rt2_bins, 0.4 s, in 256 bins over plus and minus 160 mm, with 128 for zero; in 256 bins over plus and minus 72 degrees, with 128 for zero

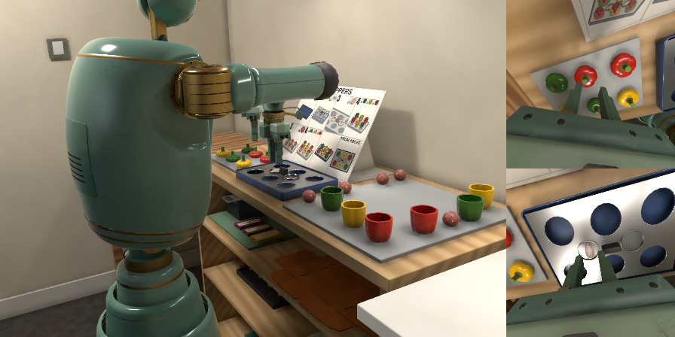R 463 43 868, 0 0 -100, -10 -99 0, 28. L 560 293 889, -1 1 -100, -62 -78 0, 31. Base. Camera -380 -1092 1244, 53 80 -27, 82 -57 -6

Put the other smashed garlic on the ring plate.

0 138 52 138 128 128 129 182 128 128 128 128 128 128 183 128 128 128
